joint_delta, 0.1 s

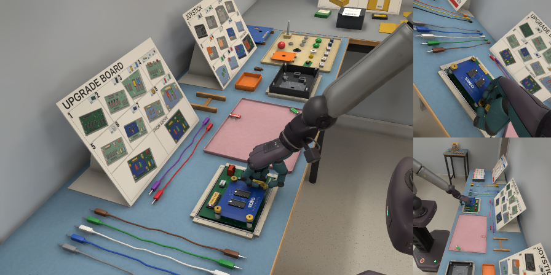R joints -12 10 6 128 -2 6 0, 445 140 30, -1 -1 -100, 94 33 -1, 11, tips 18 29 106, 17 65 108, 6 43 74, -10 40 66, -22 39 59. Torso joints 596. Base. Camera 276 859 693, 33 -75 -57, -92 -39 -3

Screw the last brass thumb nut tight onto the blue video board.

R714515704496672503244499t500500500i500500500m500500500r500500500l500500500 B500500500
